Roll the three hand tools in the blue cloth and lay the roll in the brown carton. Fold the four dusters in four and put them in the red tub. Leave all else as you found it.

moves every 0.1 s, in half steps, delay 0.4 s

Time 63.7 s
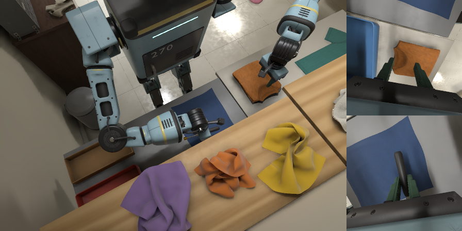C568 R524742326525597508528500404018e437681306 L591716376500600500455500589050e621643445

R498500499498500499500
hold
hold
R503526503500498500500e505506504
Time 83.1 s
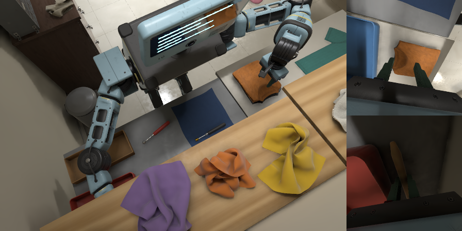C568 R446754216481598491546500411016e415695286 L591716376500600500455500589050e626678444

R576498540e532502496
R575498542e530500499
R572496545
R569498548
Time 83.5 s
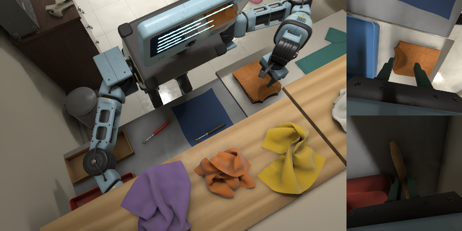C568 R461754223481598491546500411016e420695285 L591716376500600500455500589050e626678444

R567500551
R564498554
R560498553500500497500
R556498555
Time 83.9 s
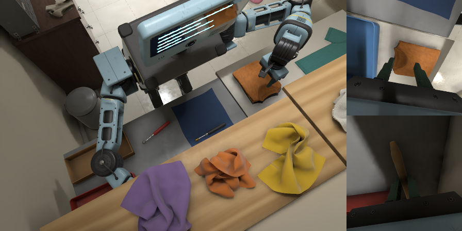C568 R479753234481598491546501411016e427695285 L591716376500600500455500589050e626678444

R552498559e527496499
R548498564e523498501
R543496570e523502501
R538496573e523504501
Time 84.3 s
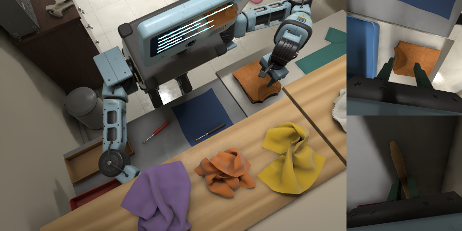C568 R493753246482598490546500411016e433697285 L591716376500600500455500589050e626678444

R535496576e522508502
R532498579
R531498581
R530498583e527488502
